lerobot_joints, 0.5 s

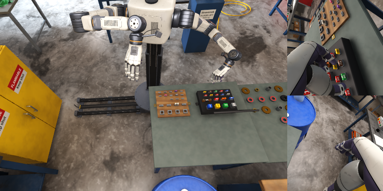R joints 113 18 -84 100 -103 94 -98, 520 18 1381, 0 0 -100, 100 0 0, 96, tips 15 -12 123, 21 106 124, 4 106 125, -13 107 122, -28 104 102. L joints -50 32 56 105 93 -75 -108, 222 550 1004, 32 22 -92, -47 88 4, 29, tips 15 -17 124, 15 -77 125, 6 -44 75, -10 -40 66, -22 -39 59. Torso joints 891. Base. Camera 1023 181 2019, -49 -14 -86, -21 98 -4
{"right_j1.pos": 113.1, "right_j2.pos": 17.8, "right_j3.pos": -84.4, "right_j4.pos": 100.2, "right_j5.pos": -102.7, "right_j6.pos": 93.5, "right_j7.pos": -98.5, "right_grip.pos": 100, "right_thumb_x.pos": 15.0, "right_thumb_y.pos": -12.0, "right_thumb_z.pos": 123.1, "right_index_x.pos": 21.1, "right_index_y.pos": 105.6, "right_index_z.pos": 124.2, "right_middle_x.pos": 4.0, "right_middle_y.pos": 106.3, "right_middle_z.pos": 125.3, "right_ring_x.pos": -12.5, "right_ring_y.pos": 106.7, "right_ring_z.pos": 121.6, "right_little_x.pos": -28.1, "right_little_y.pos": 104.4, "right_little_z.pos": 102.2, "left_j1.pos": -49.6, "left_j2.pos": 31.6, "left_j3.pos": 56.3, "left_j4.pos": 105.4, "left_j5.pos": 93.1, "left_j6.pos": -75.3, "left_j7.pos": -107.7, "left_grip.pos": 30, "left_thumb_x.pos": 14.7, "left_thumb_y.pos": -16.8, "left_thumb_z.pos": 124.1, "left_index_x.pos": 14.9, "left_index_y.pos": -76.9, "left_index_z.pos": 125.3, "left_middle_x.pos": 6.4, "left_middle_y.pos": -43.8, "left_middle_z.pos": 74.6, "left_ring_x.pos": -9.8, "left_ring_y.pos": -39.8, "left_ring_z.pos": 65.7, "left_little_x.pos": -21.6, "left_little_y.pos": -39.2, "left_little_z.pos": 59.0, "t1.pos": 891.2, "forward.pos": 0.0, "left.pos": 0.0, "turn_left.pos": 0.0}

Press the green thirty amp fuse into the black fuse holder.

{"right_j1.pos": 113.1, "right_j2.pos": 17.6, "right_j3.pos": -84.6, "right_j4.pos": 100.2, "right_j5.pos": -102.9, "right_j6.pos": 93.4, "right_j7.pos": -98.4, "right_grip.pos": 100, "right_thumb_x.pos": 14.9, "right_thumb_y.pos": -12.0, "right_thumb_z.pos": 123.1, "right_index_x.pos": 21.1, "right_index_y.pos": 105.6, "right_index_z.pos": 124.3, "right_middle_x.pos": 3.9, "right_middle_y.pos": 106.3, "right_middle_z.pos": 125.3, "right_ring_x.pos": -12.6, "right_ring_y.pos": 106.7, "right_ring_z.pos": 121.6, "right_little_x.pos": -28.1, "right_little_y.pos": 104.3, "right_little_z.pos": 102.2, "left_j1.pos": -50.3, "left_j2.pos": 17.3, "left_j3.pos": 62.4, "left_j4.pos": 111.7, "left_j5.pos": 94.6, "left_j6.pos": -69.8, "left_j7.pos": -116.7, "left_grip.pos": 29, "left_thumb_x.pos": 14.9, "left_thumb_y.pos": -16.6, "left_thumb_z.pos": 124.1, "left_index_x.pos": 14.9, "left_index_y.pos": -77.0, "left_index_z.pos": 125.3, "left_middle_x.pos": 6.3, "left_middle_y.pos": -43.7, "left_middle_z.pos": 74.6, "left_ring_x.pos": -9.8, "left_ring_y.pos": -39.9, "left_ring_z.pos": 65.2, "left_little_x.pos": -21.2, "left_little_y.pos": -39.4, "left_little_z.pos": 58.3, "t1.pos": 892.1, "forward.pos": -0.1, "left.pos": 0.0, "turn_left.pos": 0.0}
